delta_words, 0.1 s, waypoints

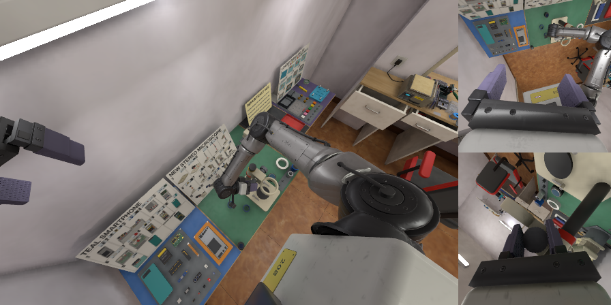R 116 778 206, 84 51 19, -54 71 46, 40. L -277 218 78, 27 96 5, 82 -26 50, 94. Base. Camera 971, 0 89 46, 100 0 0

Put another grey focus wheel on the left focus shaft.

R right 2 away 2 tipnear 1 close 13 L right 0 tipaway 0 B500500500
